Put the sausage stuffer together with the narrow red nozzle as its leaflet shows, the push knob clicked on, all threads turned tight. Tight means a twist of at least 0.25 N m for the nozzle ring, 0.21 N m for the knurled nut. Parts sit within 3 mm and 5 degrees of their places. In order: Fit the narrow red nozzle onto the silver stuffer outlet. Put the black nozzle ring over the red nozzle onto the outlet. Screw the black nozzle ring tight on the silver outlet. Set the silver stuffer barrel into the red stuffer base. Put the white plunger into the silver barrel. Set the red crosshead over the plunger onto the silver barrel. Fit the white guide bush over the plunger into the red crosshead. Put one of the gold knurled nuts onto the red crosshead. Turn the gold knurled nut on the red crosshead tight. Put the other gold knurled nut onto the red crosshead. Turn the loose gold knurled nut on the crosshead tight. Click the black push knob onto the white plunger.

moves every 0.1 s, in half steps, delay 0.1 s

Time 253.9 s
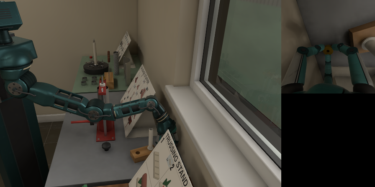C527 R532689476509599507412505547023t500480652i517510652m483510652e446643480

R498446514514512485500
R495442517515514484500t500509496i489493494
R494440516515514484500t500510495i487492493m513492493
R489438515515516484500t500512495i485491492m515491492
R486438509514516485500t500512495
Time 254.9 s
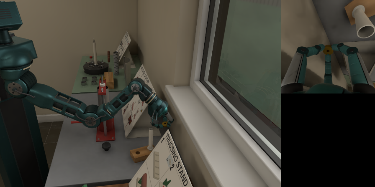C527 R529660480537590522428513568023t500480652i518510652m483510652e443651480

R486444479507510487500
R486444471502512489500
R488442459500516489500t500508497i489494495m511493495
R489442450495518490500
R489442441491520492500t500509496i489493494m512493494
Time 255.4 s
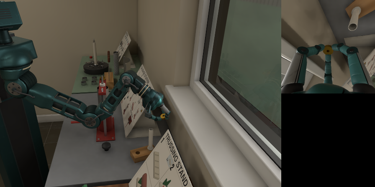C527 R526646475548585522436517575024t500480652i518510652m483510652e443649477

R489440433493518493500t500510495i487492493m513492493
R488440430497516497500t500512495i485491492m515491492
R490438428500512500500t500512495
R491440430503510503500i485491492
R492446435506506505500
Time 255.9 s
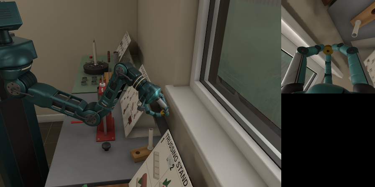C527 R523629456556583510450524584024t500480652i518510652m483510652e447641470

R492452444509504505500
R494466459509502505500
R495478473507500504500
R498488487
hold
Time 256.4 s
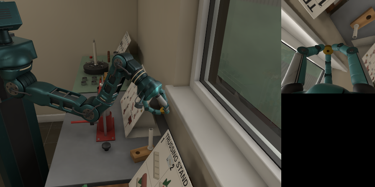C527 R521619444552584513452516586023t500480652i518510652m483510652e449629460

hold
hold
R500496500
R500484500e500486500
R500468500e500470500
R499454501e500456500
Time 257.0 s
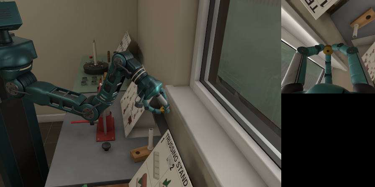C527 R521617443552584514452515586023t500480652i518510652m483510652e449627459

R499444501e501446499
R500444500e501448499
R500460500e500460500
R500464500e500464500
R500464500e499466501
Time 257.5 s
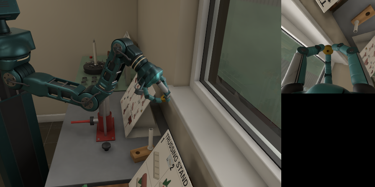C527 R521605443552584514452515586023t500480652i518510652m483510652e449615459

R499460499e500460500
R499456499e500458500
R500460500e500462500
R500474500e499474501
Re497488500
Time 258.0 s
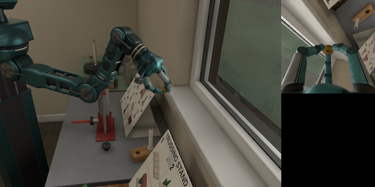C527 R521595443552584514452516586023t500480652i518510652m483510652e449605459

hold
hold
hold
hold
B499500501
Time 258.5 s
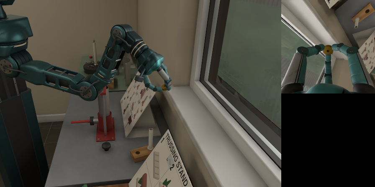C527 R521594443552584514452516586023t500480652i518510652m483510652e449603459

B497500507
B493500516
B488500527
R497498506 B484499536
R497496508t500508496i489493494m512493494 B480499546
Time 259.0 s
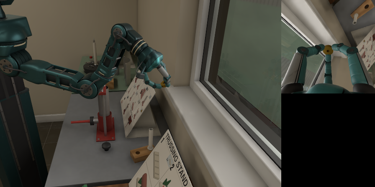C527 R521594451551584516449515585023t500480652i518510652m483510652e448603465

Ri490494495m511493495 B476499553
B472499560
B470498567
R496498501 B467498574
Rt500509496i488493494m513492493 B465497578
